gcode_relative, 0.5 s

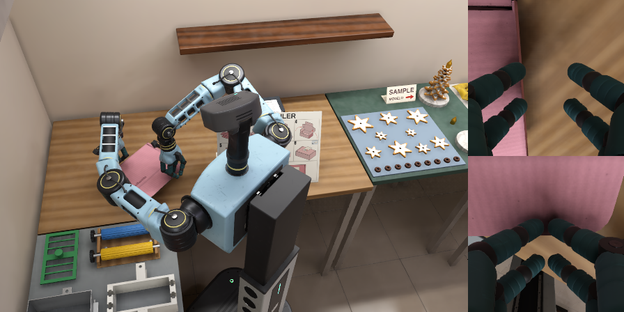R 388 -50 106, -14 -1 -99, 5 -100 0, 3, tips 19 -9 131, 19 10 131, -19 9 131, -19 -9 131. L 626 50 109, 17 1 -99, 98 5 17, 34, tips 18 26 131, 19 -25 131, -19 -25 131, -19 25 131. Base. Camera -423 657 1351, 41 -54 -73, -78 -62 3

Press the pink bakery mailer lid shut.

T1 G91 G1 X-1.3 Y0.1 Z-12.2 A-0.1 B-2.8 C-1.4 S3.7
T1 M100 (thumb) 0.0 -1.0 0.3
T2 G91 G1 X4.2 Y-4.1 Z-19.0 A-0.2 B-0.2 C-1.4 S34.9
